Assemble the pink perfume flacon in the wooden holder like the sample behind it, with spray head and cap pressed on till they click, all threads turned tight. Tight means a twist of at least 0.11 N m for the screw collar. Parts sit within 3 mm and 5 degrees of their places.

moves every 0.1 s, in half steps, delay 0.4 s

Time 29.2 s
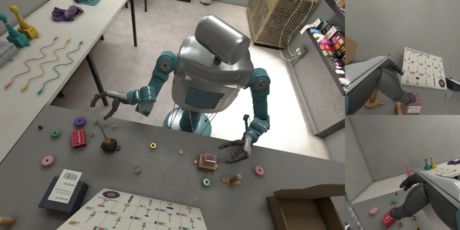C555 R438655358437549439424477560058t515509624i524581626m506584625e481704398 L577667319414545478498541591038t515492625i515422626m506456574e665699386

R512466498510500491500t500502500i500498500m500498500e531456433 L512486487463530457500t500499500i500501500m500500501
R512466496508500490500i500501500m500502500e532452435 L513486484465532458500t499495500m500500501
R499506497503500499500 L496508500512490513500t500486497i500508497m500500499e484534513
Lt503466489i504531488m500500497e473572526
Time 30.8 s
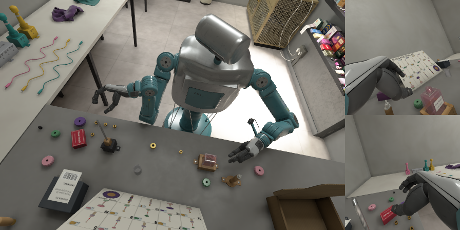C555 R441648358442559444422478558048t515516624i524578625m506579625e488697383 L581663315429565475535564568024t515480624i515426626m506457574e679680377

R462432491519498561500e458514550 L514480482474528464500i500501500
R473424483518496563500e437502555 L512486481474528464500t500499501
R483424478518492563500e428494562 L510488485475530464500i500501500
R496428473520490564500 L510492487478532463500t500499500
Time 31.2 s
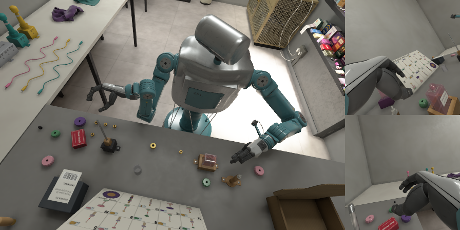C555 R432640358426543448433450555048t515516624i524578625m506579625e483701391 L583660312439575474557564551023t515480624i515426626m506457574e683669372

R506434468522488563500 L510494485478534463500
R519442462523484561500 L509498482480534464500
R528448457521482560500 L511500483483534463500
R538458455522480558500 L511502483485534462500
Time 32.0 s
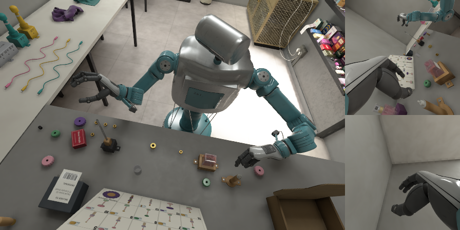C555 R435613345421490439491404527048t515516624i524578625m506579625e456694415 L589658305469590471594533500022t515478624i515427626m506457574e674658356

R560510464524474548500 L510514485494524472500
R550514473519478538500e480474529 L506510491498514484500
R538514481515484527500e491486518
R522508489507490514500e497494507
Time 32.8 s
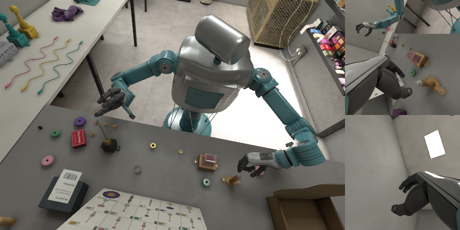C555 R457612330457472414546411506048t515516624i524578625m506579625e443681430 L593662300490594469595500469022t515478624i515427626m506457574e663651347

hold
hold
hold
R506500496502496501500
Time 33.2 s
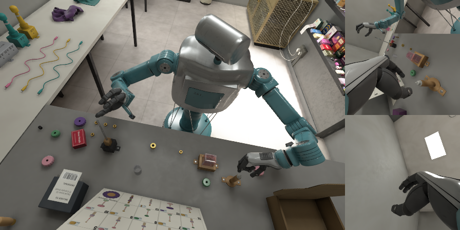C555 R457612330456472414546411505048t515516624i524578625m506579625e443681430 L593662300490594469595500469022t515478624i515427626m506457574e663651347

R520502487505490504500
R538506476507484509500e499498482
R558510467512476513500e500500474
R576514461517468517500e497494469
R592520459521462523500e494486465
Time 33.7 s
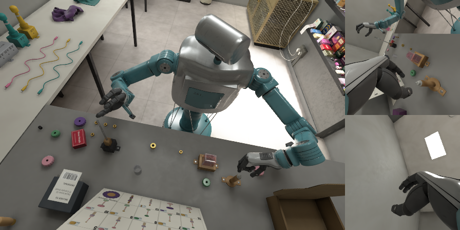C555 R460613328461473412547412506048t515516624i524578625m506579625e443680430 L593662300490594469595500469022t515478624i515427626m506457574e663651347

R604532460526456527500
R613544465530452532500
R616554473535450536500
R614566483540450540500
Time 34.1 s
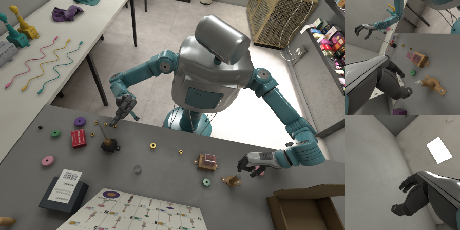C555 R477617320486481403558419508048t515516624i524578625m506579625e442679423 L593662300490594469595500469022t515478624i515427626m506457574e663651347

R605578497545450544500
R587590509550454548500
R565596520551458551500
R540598529552464553500
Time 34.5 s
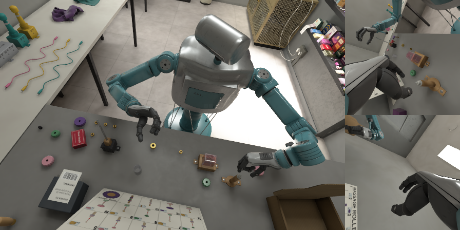C555 R500628315518503402572431511048t515516624i524578625m506579625e441673414 L593662300490594469595500469022t515478624i515427626m506457574e663651347

R516594536552470553500e496454468
R492586542550476552500e493450474
R474574543548482552500e494452478
R460562542545488548500e497456481
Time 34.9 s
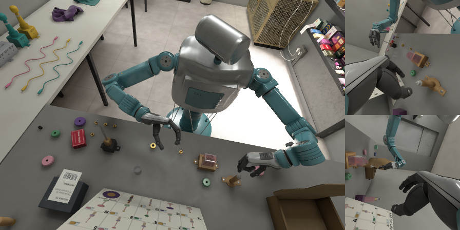C555 R515649319537546419589456515048t515516624i524578625m506579625e440665406 L593662300490594469595500469022t515478624i515427626m506457574e663651347

R453548542540492544500e497460486
R449536540536496540500e498466488
R452526533530498533500e499472491
R460516525522500526500e500478494
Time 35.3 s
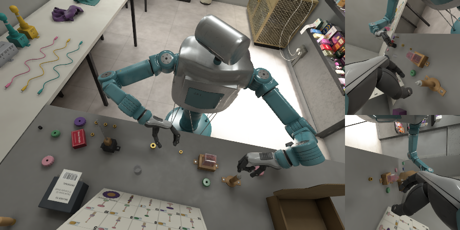C555 R510666329522581446597485518048t515516624i524578625m506579625e438655401 L593662300490594469595500469022t515478624i515427626m506457574e663651347

R471508519516500519500e500484496
R483504510511500511500
R494502504505500504500
hold
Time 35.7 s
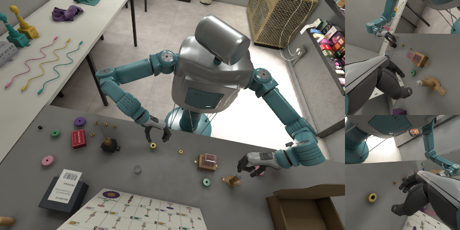C555 R499673337502594465598505519048t515516624i524578625m506579625e438649400 L593662300490594469595500469022t515478624i515427626m506457574e663651347

hold
hold
L500520500
L502540501
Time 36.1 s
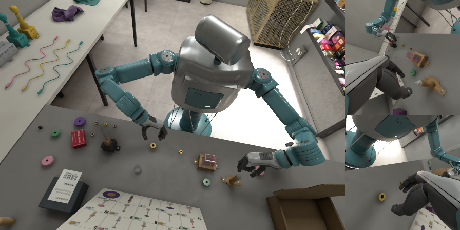C555 R497673338497595470598509519048t515516624i524578625m506579625e438648400 L593662300490594469595500469022t515478624i515427626m506457574e663651347

L502552501
L500552500
L500542500
L500530500
L499516502
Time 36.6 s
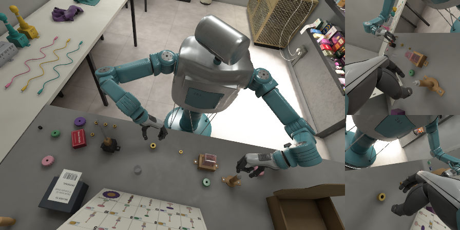C555 R497673338497595470598509519048t515516624i524578625m506579625e438648400 L593667300490594469595500469022t515478624i515427626m506457574e664655348

hold
L500500500
hold
hold
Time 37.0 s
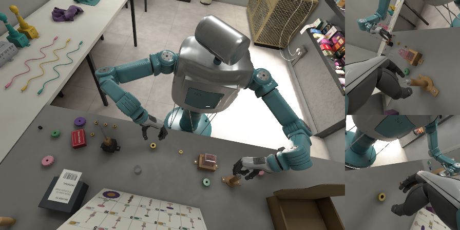C555 R497673338497595470598509519048t515516624i524578625m506579625e438648400 L593675300490594469595500469022t515478624i515427626m506457574e665658350

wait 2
Lt500496500i500506500
hold
L501498498t500496500i500506500
Lt500496500i500506500
L500500500i500506500
Lt500496500i500506500
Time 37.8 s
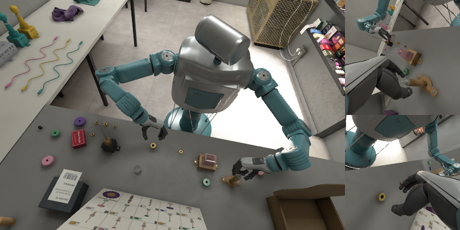C555 R497673338497595470598509519048t515516624i524578625m506579625e438648400 L593675300490594469595500469017t515476624i515431626m506457574e665658350

Lt500496500i501507500
Lt500496500i501507500
Lt500496500
Lt500496500i500501499
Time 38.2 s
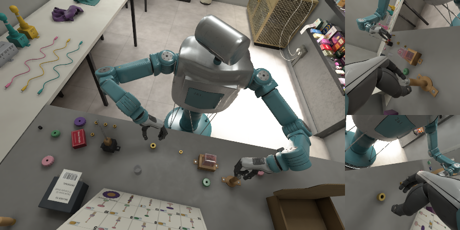C555 R497673338497595470598509519048t515516624i524578625m506579625e438648400 L593675300490594469595500469011t515473624i515437626m506457574e665658350

Lt500496500
Lt500496500
Lt500495500
Lt500496499i501508498m500500499
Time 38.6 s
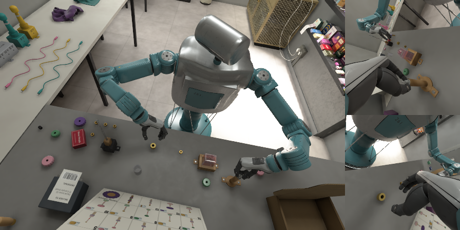C555 R497673338497595469598509519048t515516624i524578625m506579625e438648400 L593675300490594469595500469004t516468624i516442627m506457574e665658350

Lt501491497i502514496m500500497
Lt501486494i503518493
Lm500500497
Lt501485495i503517494m500500497
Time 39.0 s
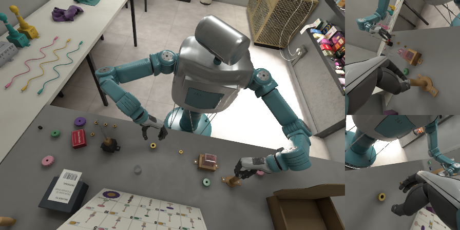C555 R497673338497595470598509519048t515516624i524578625m506579625e438648400 L593675300490594469595500469001t515465625i516440626m506457574e665658350

Lm500500497
Lm500500497
hold
Lm500500497
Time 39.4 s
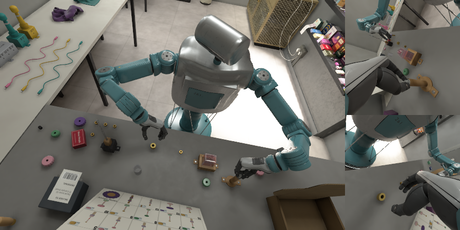C555 R497673338497595470598509519048t515516624i524578625m506579625e438648400 L593675300490594469595500469000t516464624i516443626m506456570e665658350

hold
Lm500500497
hold
Lm500499497
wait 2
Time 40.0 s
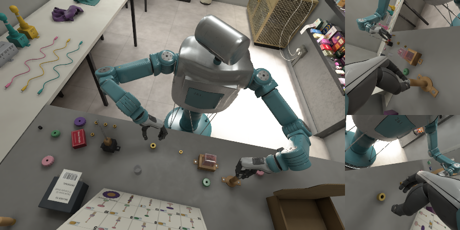C555 R497673338497595470598509519048t515516624i524578625m506579625e438648400 L593675300490594469595500469000t516464624i516443626m506456565e665658350

L503490499
L502468501
L500438500
L500414500e487450484
L491402505500502500500
L476400516500504500500
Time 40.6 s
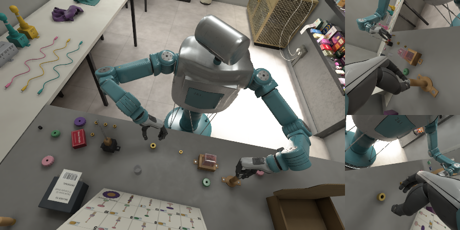C555 R497673338497595470598509519048t515516624i524578625m506579625e438648400 L593673300490594469595500469000t516464624i516443626m507455563e665657349

L453420531500508500500
L427450548500514500500
L414478558500516500500t502485494
L416494559500516500500
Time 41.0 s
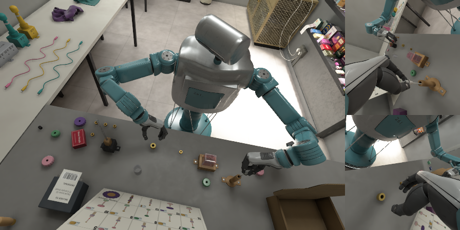C555 R497673338497595469598509519048t515516624i524578625m506579625e438648400 L592656301489594469595500468000t515464624i517443626m507455563e660646345

L428504551500514500500
L441510541500510500500
L456514530499506502500
L474518517499504502500
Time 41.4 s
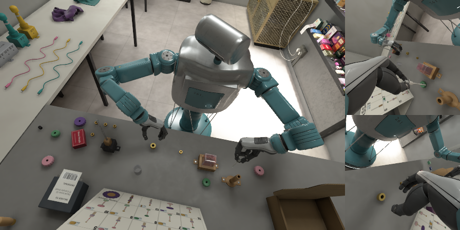C555 R497673338497595470598509519048t515516624i524578625m506579625e438648400 L575647312486594470591500458000t515464624i517443626m507455563e651643341

L488516508t503485495
hold
L499502502502500501500
hold
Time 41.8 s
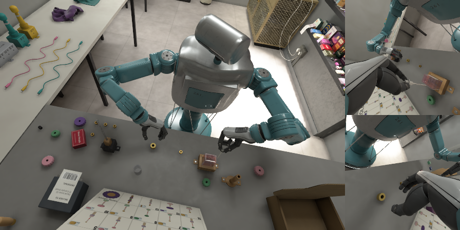C555 R497673338497595470598509519048t515516624i524578625m506579625e438648400 L565649319485594470588500453000t515464624i517443626m507455563e645645339

hold
hold
hold
hold
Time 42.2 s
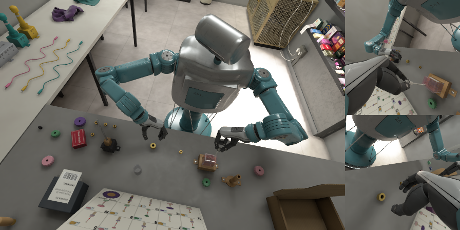C555 R497673338497595469598509519048t515516624i524578625m506579625e438648400 L565650320484594471588500453000t516464624i517443626m507455563e645645339

L501500498503500508500e512504503
L501500498505500515500
L503504499504500512500
L502510501
L500520500
L498532499
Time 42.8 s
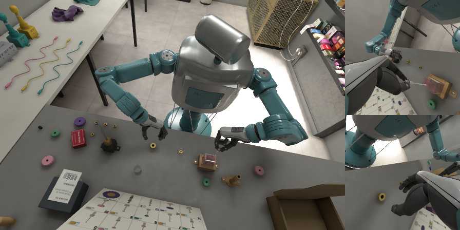C555 R497673338497595470598509519048t515516624i524578625m506579625e438648400 L564650319479594473588506453000t516464624i517443626m507455563e647647340

L500544500
L500552500
L500554500
L500552500
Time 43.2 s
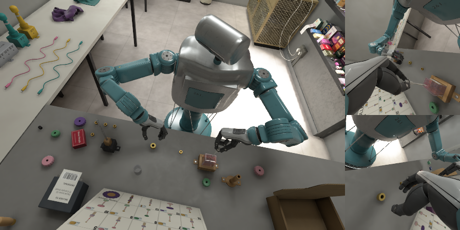C555 R497673338497595469598509519048t515516624i524578625m506579625e438648400 L564653319477594473588508453000t516464624i517443626m507455563e649650341

L500544500
L500536500
L500524500
L500516500
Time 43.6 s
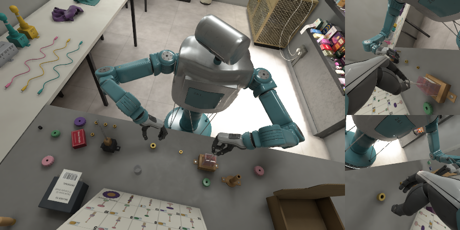C555 R497673338497595470598509519048t515516624i524578625m506579625e438648400 L564664319477594473588508453000t516464624i517443626m507455563e651657343

L500510500
L500508500
hold
L500502500
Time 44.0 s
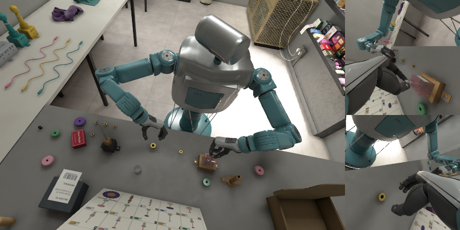C555 R497673338497595470598509519048t515516624i524578625m506579625e438648400 L564671319477594473588508453000t516464624i517443626m507455563e652660344

hold
hold
R501520498509500499500 Lt502492498i501508497
R499544497520500497500 Lt499500500i500501500
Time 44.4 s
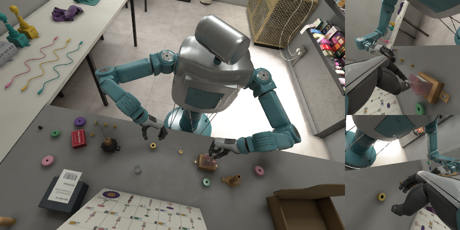C555 R497673338497595470598509519048t515516624i524578625m506579625e438648400 L564672319477594473588508453000t516464624i517443626m507455563e652661344

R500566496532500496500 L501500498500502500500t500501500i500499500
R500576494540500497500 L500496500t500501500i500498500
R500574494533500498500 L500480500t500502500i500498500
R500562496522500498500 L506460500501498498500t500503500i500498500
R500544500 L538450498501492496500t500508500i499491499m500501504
